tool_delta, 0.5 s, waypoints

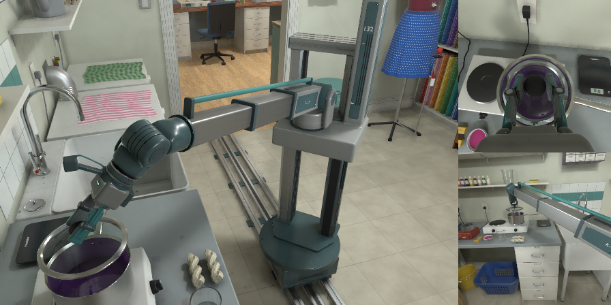R -317 501 548, -66 69 -30, -42 -1 91, 39. Base. Camera 780, -1 51 86, 100 2 0

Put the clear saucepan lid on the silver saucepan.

R493498510500500500488 B500500500
